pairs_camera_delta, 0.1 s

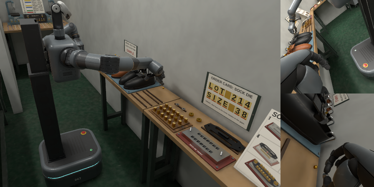R 154 -75 1500, 44 69 57, -13 -58 80, 1, tips 17 32 108, 25 54 110, 6 45 65, -14 43 58. L -547 -355 1892, -2 88 48, -64 -38 67, 45, tips 17 -4 124, 27 -88 125, 6 -44 75, -13 -40 66. Base. Camera 1485, 3 -88 -48

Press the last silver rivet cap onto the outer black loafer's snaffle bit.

R: position x=-24 y=-21 z=+7 rotation rx=+0.3 ry=+5.3 rz=+2.9 grip=-1 thumb thumb_x=+1 thumb_y=+4 thumb_z=-2 index index_x=+0 index_y=-5 index_z=-3 middle middle_x=+0 middle_y=+0 middle_z=+0 ring ring_x=+0 ring_y=+0 ring_z=+0 | L: position x=+0 y=+0 z=+0 grip=-1 thumb thumb_x=+0 thumb_y=+0 thumb_z=+0 index index_x=+0 index_y=+0 index_z=+0 middle middle_x=+0 middle_y=+0 middle_z=+0 ring ring_x=+0 ring_y=+0 ring_z=+0 | base forward=+0 left=+0 turn_left=+0.0
